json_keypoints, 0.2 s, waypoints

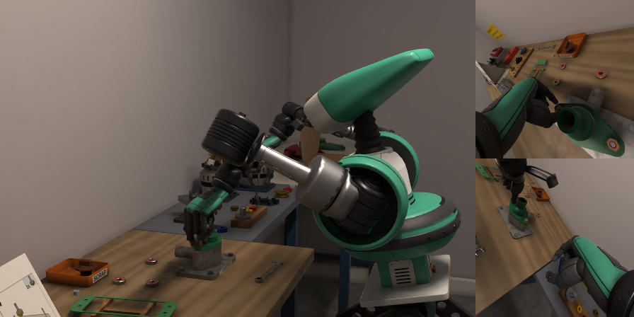R 421 -246 185, -1 2 -100, 86 51 0, 14, tips 15 26 124, 16 67 125, 7 43 74, -10 40 66, -21 39 60. L 487 59 90, 2 -1 -100, -58 -81 -1, 8, tips 15 -31 125, 15 -63 126, 6 -43 74, -10 -40 66, -22 -39 59. Base. Camera -102 1554 575, 31 -94 -17, -95 -31 1
{"right": {"points": [421.8, -248.0, 305.3, 406.1, -254.4, 185.3, 435.3, -237.1, 185.3], "thumb": [14.7, 26.0, 124.3], "index": [15.5, 66.7, 125.4], "middle": [6.6, 43.1, 74.1], "ring": [-10.0, 40.3, 66.0], "little": [-21.0, 39.4, 59.5]}, "left": {"points": [484.7, 59.8, 210.0, 479.5, 47.9, 89.9, 495.5, 70.4, 90.2], "thumb": [14.9, -30.5, 124.8], "index": [15.1, -63.0, 125.8], "middle": [6.2, -43.4, 73.9], "ring": [-10.1, -40.0, 66.1], "little": [-21.7, -39.3, 59.2]}, "base": [0.0, 0.0, 0.000]}

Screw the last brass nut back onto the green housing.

{"right": {"points": [422.0, -247.9, 305.2, 406.3, -254.2, 185.2, 435.4, -236.9, 185.3], "thumb": [14.3, 25.5, 124.3], "index": [15.4, 66.9, 125.4], "ring": [-10.1, 40.3, 65.9], "little": [-20.7, 39.5, 59.6]}, "left": {"points": [483.9, 58.8, 209.6, 481.3, 49.8, 89.6, 489.4, 68.0, 89.7], "thumb": [15.9, -38.5, 122.8], "index": [16.1, -56.0, 123.8], "middle": [6.2, -43.4, 72.9], "ring": [-10.1, -40.0, 65.1], "little": [-21.4, -38.9, 58.7]}, "base": [-0.2, 0.1, 0.000]}
